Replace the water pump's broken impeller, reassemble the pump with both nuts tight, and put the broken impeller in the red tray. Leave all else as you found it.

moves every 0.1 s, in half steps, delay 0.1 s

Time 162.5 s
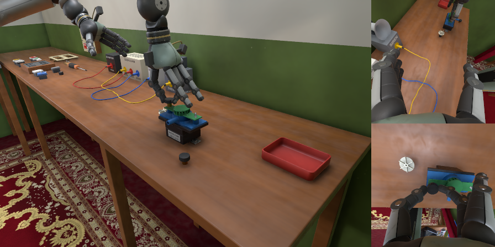C526 R485558409508600495586490451020t500480645i523588640m500517646r477584643e481445347 L429535481563560450444490418126t500576645i523426647m500426647r477426647e317506483

R496500495500420500500t500503499m500495498r500501499
R498500496500450500500t500499500m500499500r500499500
R498500496500492500500m500499500r500499501
R498498496502532499500t500498500m500500499
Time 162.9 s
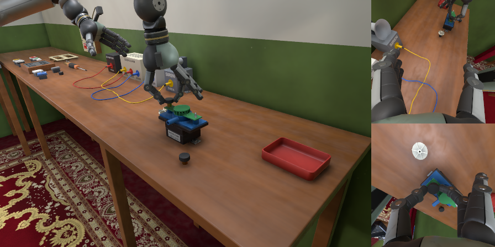C526 R485558409509600500599491504021t500480644i523588640m500519647r477585643e480442345 L429535481563560450444490418126t500576645i523426647m500426647r477426647e317506483

R499498498503568501500m500500499
R499498498501590502500t500496500i500503498m500503499r500502499
R500498500501600502500t500496500m500505500r500503498
R500500500500602500500r500504498
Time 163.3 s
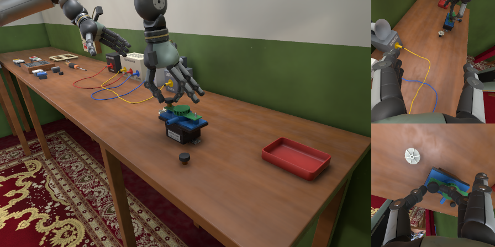C526 R485557408509600497592491463025t500478645i523589640m500521646r477585643e482445346 L429535481563560450444490418126t500576645i523426647m500426647r477426647e317506483

R501502497500602500500i500506495m500502500r500507495
R501502497501602502500i500509493r500509494
R501500497501604502500t500499500r500512491
R501500497500602500500i500506495r500508494e515524500
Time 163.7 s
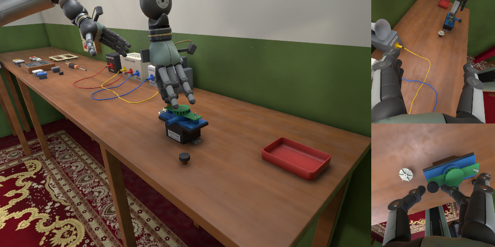C526 R485557409503600491540491409032t500475645i523593637m500524646r477591638e486451347 L429535481563560450444490418126t500576645i523426647m500426647r477426647e317506483

R501502497500602500500i500504496r500506495
R501502497500600500500i500504496r500504496
R501502497500600500500r500503497
R503502497500600500500r500504496
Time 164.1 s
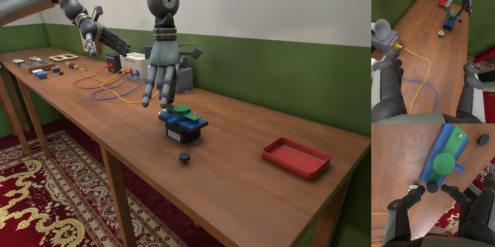C526 R485557409496600491464490407032t500474645i523600631m500524646r477599632e491458345 L429535481563560450444490418126t500576645i523426647m500426647r477426647e317506483

R500500496503602501500r500504496e515508478
R500500496503602501500
R498500496501602502500e516516478
R498502496501600502500
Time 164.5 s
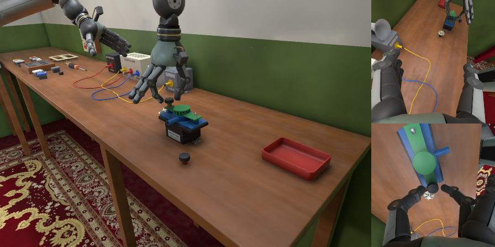C526 R486557409491600497409491459032t500474645i523602629m500524646r477599633e495462340 L429535481563560450444490418126t500576645i523426647m500426647r477426647e317506483

R500502496500604500500e512506477
R500502496500604500500r500504496e508500479
R498500496501602502500
R498502496501602502500
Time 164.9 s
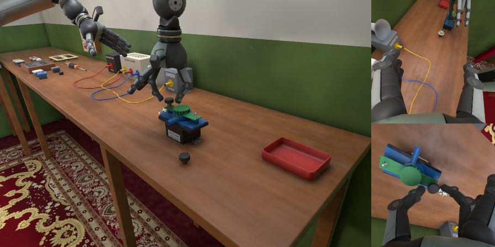C526 R486557408491600503407491534032t500474645i523602629m500524646r477598633e498464335 L429535481563560450444490418126t500576645i523426647m500426647r477426647e317506483

R498502496501602502500e506506489
R498502496501602502500r500504496e499492494
R498502496500600500500
R497506497500600500500t500501500m500499500e500502504
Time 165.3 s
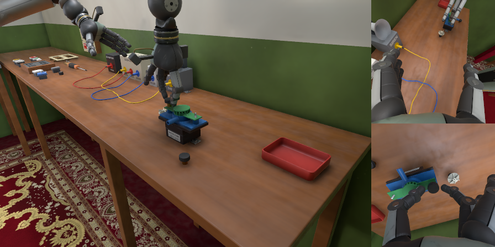C526 R485557408496600509458490590032t500474645i523602629m500524646r477598633e500466331 L429535481563560450444490418126t500576645i523426647m500426647r477426647e317506483

R497506499503604501500t500505500m500495500e493492509
R498504496503596501500t500508500r500505496e488480512
R498502496501558502500t500504500m500495500
R499500498500520500500t500504500m500495500
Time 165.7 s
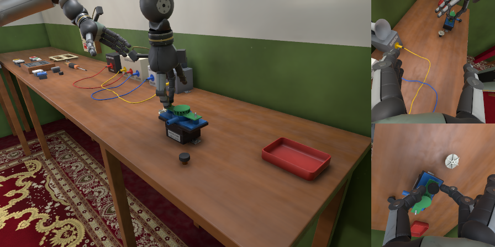C526 R485558408502600510523490597028t500476645i523602629m500522646r477598633e499465333 L429536481563560450444490418126t500576645i523426647m500426647r477426647e317506483

Rm500499500
Rt500505499i500499501m500493498r500501499
R498502496500492500500t500509497i500496504m500486495r500497502
R500502496500456500500t500512495i500494505m500480492r500494505
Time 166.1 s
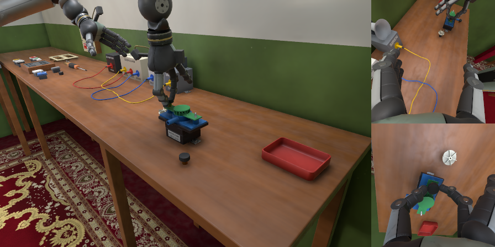C526 R485558408504600509539490591022t500480645i523602629m500520647r477601630e499464333 L429535481563560450444490418126t500576645i523426647m500426647r477426647e317506483

R501502497500418500500i500494505r500493506e497488493
R501502497500402500500t500512496i500494505m500480492r500494504
R501500497499398498500i500493505r500496503
R501500497499398498500r500496502e490480507
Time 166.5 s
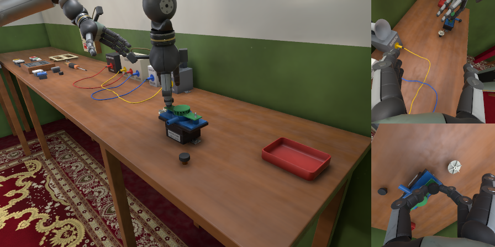C526 R485558408499600510489490599019t500481644i523596635m500519646r477592638e499463332 L429535481563560450444490418126t500576645i523426647m500426647r477426647e317506483

R499502498500398500500i500493504r500495503
R499502498500398500500i500493504r500496502
R499502498500398500500i500493504r500495503e479474522
R499502498499396498500i500493504r500495503
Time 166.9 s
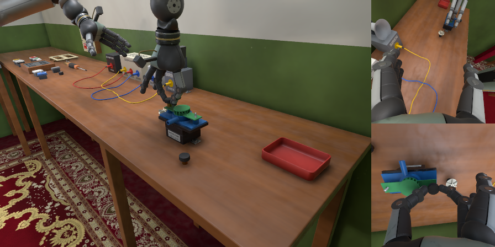C526 R485558408492600506423490563019t500481645i523587640m500518646r477587641e496459334 L429535481563560450444490418126t500576645i523426647m500426647r477426647e317506483

R497502499499396498500
R497502499500398500500i500496502r500497501
R497502499500398500500e468472531
R497502497500398500500
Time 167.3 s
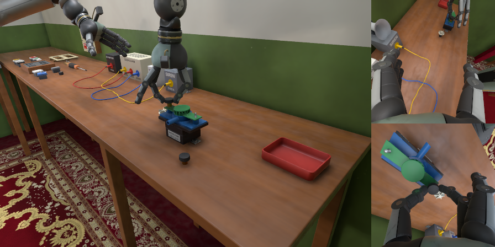C526 R486558409490600499401490491019t500481645i523581644m500518646r477582644e491453340 L429536481563560450444490418126t500576645i523426647m500426647r477426647e317506483

R497502497499396498500t500513495i500498501m500482493r500497501e473484529
R497502497500398500500
R497502497500398500500e485496520
R497502497499396498500
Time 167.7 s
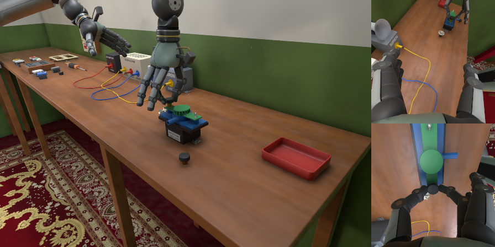C526 R486558409494600493436490424019t500481645i523579645m500518646r477579644e485449346 L429536481563560450444490418126t500576645i523426647m500426647r477426647e317506483

R497502497499396498500e487494514
R496502495500398500500e494498507
R496502495500398500500e494494502
R496502495500396500500
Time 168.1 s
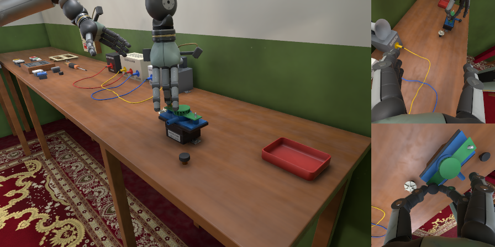C526 R485558409501600490508490401019t500481645i523579645m500518646r477579645e482448348 L429535481563560450444490418126t500576645i523426647m500426647r477426647e317506483

R496502495499398498500e493490499
R496502495499400498500e499494494
R498502494500398500500e505496487
R498502494500398500500e506494484
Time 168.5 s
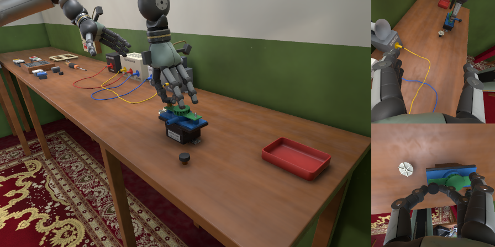C526 R485558409507600494575490435019t500481645i523579645m500518646r477579645e481445348 L429535481563560450444490418126t500576645i523426647m500426647r477426647e317506483

R498502494500402500500t500510497m500486495e510500483
R498502494500420500500t500503499m500495499
R498502494500448500500t500499500m500499500
R500500496502492499500m500500499
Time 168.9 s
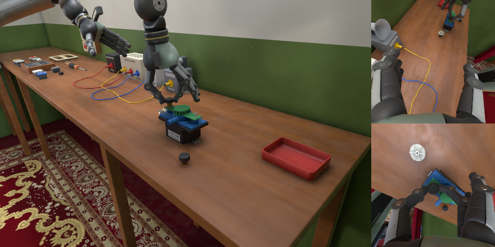C526 R485558409509600500600491499020t500481645i523579645m500519647r477579645e482444344 L429536481563560450444490418126t500576645i523426647m500426647r477426647e317506483

R500500496502532499500t500499500m500500499
R499498498500568500500t500499500
R500496500500592500500t500497500m500502500
R500498500501600502500t500494500i500508496m500505500r500508496
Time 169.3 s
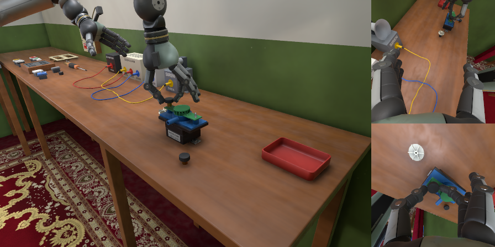C526 R485557408509600499599491490023t500480645i523579645m500520646r477579645e483446345 L429535481563560450444490418126t500576645i523426647m500426647r477426647e317506483

R499500498501602502500i500514492m500504500r500516491
R501500497500602500500i500514492r500516490
R501500497500602500500i500513491r500515490
R502502499500602500500i500510492r500510493
